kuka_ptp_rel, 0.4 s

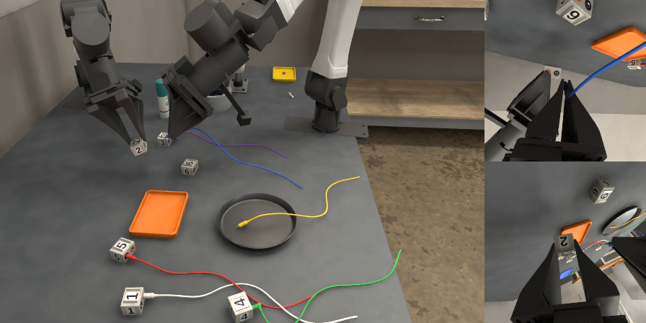R joints 36 -5 126 21 83 21, 323 -60 80, 42 47 -78, -39 87 31, 24. L joints 43 -9 132 4 76 -12, 318 18 98, 40 -70 -60, 87 49 1, 5. Camera 897 274 464, -80 -17 -57, -21 98 -1

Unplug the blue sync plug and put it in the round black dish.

R: PTP_REL {A1 0.00, A2 0.19, A3 0.00, A4 0.59, A5 0.72, A6 0.00}
R: GRIP(14.1)
L: PTP_REL {A1 -0.02, A2 -0.03, A3 0.11, A4 0.63, A5 0.00, A6 -0.15}
L: GRIP(0.0)
